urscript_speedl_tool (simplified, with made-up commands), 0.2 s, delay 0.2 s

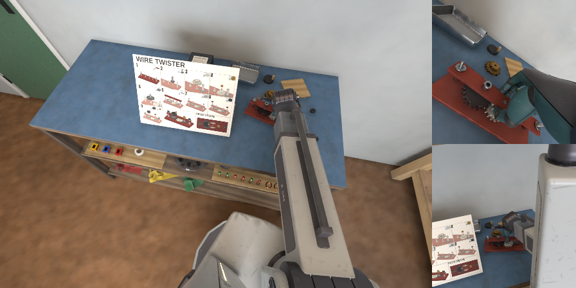R 275 766 565, 0 100 0, 48 0 88, 30, tips 15 24 122, 24 69 123, 7 68 123, -8 29 65, -17 31 56. Base. Head 34 63. Camera 1663, 0 89 45, 100 0 0

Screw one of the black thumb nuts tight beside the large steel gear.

speedl(in_tool([-0.120, 0.089, -0.069, 0.00, 0.00, 0.32]), a=5)
rq_move(159)
set_thumb([0.000, 0.017, 0.003])
set_index([0.000, -0.008, 0.000])
set_middle([0.000, -0.007, 0.002])
set_ring([0.000, 0.002, 0.007])
set_little([-0.001, 0.003, 0.019])
set_base([0.000, 0.000, 0.00])
set_head([0.00, 0.00])
